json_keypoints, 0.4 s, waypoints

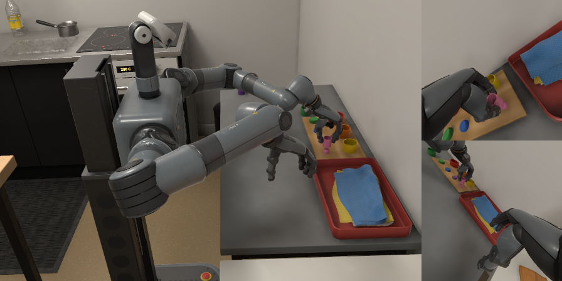R 426 -190 179, -1 0 -100, 95 32 -1, 79, tips 16 -1 124, 28 95 125, 6 95 124, -17 95 121. L 620 149 70, -1 0 -100, -100 -9 1, 23, tips 17 -25 123, 25 -64 125, 6 -63 124, -14 -43 56. Base. Camera 268 -1098 829, -4 86 -51, 100 1 -7
{"right": {"points": [427.0, -190.7, 299.4, 378.5, -206.4, 179.9, 472.5, -174.1, 178.9], "thumb": [16.2, -1.1, 123.5], "index": [28.0, 94.7, 124.8], "middle": [5.6, 95.0, 124.5], "ring": [-16.9, 95.0, 121.0]}, "left": {"points": [621.1, 148.1, 190.4, 598.9, 146.6, 70.6, 641.3, 150.4, 70.2], "thumb": [16.5, -24.6, 123.4], "index": [25.1, -64.4, 125.0], "middle": [5.6, -62.8, 124.3], "ring": [-13.5, -42.7, 56.2]}, "base": [0.0, 0.0, 0.000]}

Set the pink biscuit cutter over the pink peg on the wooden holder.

{"right": {"points": [427.0, -190.7, 299.4, 378.5, -206.4, 179.9, 472.6, -174.1, 178.8], "thumb": [16.5, -0.2, 123.6], "index": [27.9, 94.9, 124.8], "middle": [5.6, 95.2, 124.5], "ring": [-16.8, 94.9, 120.9]}, "left": {"points": [622.6, 143.7, 181.1, 607.8, 143.1, 61.2, 635.6, 145.7, 61.0], "thumb": [18.1, -35.5, 121.3], "index": [24.1, -57.0, 123.0], "middle": [5.6, -60.2, 123.3], "ring": [-13.4, -42.1, 56.7]}}
